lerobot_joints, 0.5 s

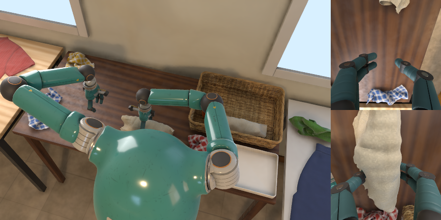R joints 94 8 -83 85 79 -81 95, 343 142 827, 0 0 -100, 100 3 0, 64, tips 0 -47 145, 12 33 147, -12 35 146. L joints 66 104 -69 125 -86 68 -142, 337 398 901, 0 0 -100, -100 1 0, 40, tips 0 29 145, 12 -28 147, -12 -28 146. Torso joints 467. Base. Camera -385 -152 2050, 56 15 -81, 28 -96 2
{"right_j1.pos": 93.8, "right_j2.pos": 8.1, "right_j3.pos": -82.5, "right_j4.pos": 85.3, "right_j5.pos": 79.2, "right_j6.pos": -81.2, "right_j7.pos": 95.0, "right_grip.pos": 51, "right_thumb_x.pos": 0.0, "right_thumb_y.pos": -47.4, "right_thumb_z.pos": 145.3, "right_index_x.pos": 11.5, "right_index_y.pos": 32.7, "right_index_z.pos": 146.8, "right_middle_x.pos": -11.5, "right_middle_y.pos": 35.1, "right_middle_z.pos": 146.1, "left_j1.pos": 66.1, "left_j2.pos": 104.0, "left_j3.pos": -69.2, "left_j4.pos": 124.8, "left_j5.pos": -86.5, "left_j6.pos": 68.2, "left_j7.pos": -142.2, "left_grip.pos": 32, "left_thumb_x.pos": 0.0, "left_thumb_y.pos": 29.1, "left_thumb_z.pos": 145.4, "left_index_x.pos": 11.5, "left_index_y.pos": -27.7, "left_index_z.pos": 146.6, "left_middle_x.pos": -11.5, "left_middle_y.pos": -28.1, "left_middle_z.pos": 146.4, "t1.pos": 467.1, "forward.pos": 0.0, "left.pos": 0.0, "turn_left.pos": 0.0}

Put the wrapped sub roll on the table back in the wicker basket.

{"right_j1.pos": 98.7, "right_j2.pos": 11.4, "right_j3.pos": -77.0, "right_j4.pos": 87.2, "right_j5.pos": 84.5, "right_j6.pos": -86.7, "right_j7.pos": 94.7, "right_grip.pos": 39, "right_thumb_x.pos": 0.0, "right_thumb_y.pos": -39.7, "right_thumb_z.pos": 145.2, "right_index_x.pos": 11.5, "right_index_y.pos": 26.2, "right_index_z.pos": 145.9, "right_middle_x.pos": -11.5, "right_middle_y.pos": 31.2, "right_middle_z.pos": 145.7, "left_j1.pos": 66.1, "left_j2.pos": 103.9, "left_j3.pos": -69.2, "left_j4.pos": 124.8, "left_j5.pos": -86.5, "left_j6.pos": 68.2, "left_j7.pos": -142.2, "left_grip.pos": 32, "left_thumb_x.pos": 0.0, "left_thumb_y.pos": 29.5, "left_thumb_z.pos": 145.3, "left_index_x.pos": 11.5, "left_index_y.pos": -27.8, "left_index_z.pos": 146.5, "left_middle_x.pos": -11.5, "left_middle_y.pos": -28.2, "left_middle_z.pos": 146.4, "t1.pos": 467.1, "forward.pos": -0.1, "left.pos": 0.2, "turn_left.pos": 0.0}
